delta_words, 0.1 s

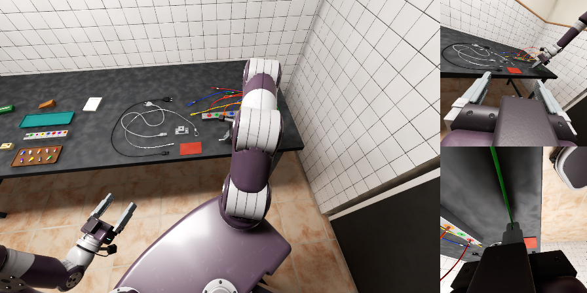R 36 759 536, -39 91 12, 1 14 -99, 2. L -343 650 185, 38 7 92, 91 -19 -36, 94. Camera 810, 0 84 54, 100 0 0

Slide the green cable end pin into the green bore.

R left 3 up 17 away 11 tipaway 4 ccw 6 tipright 7 close 2 L right 0
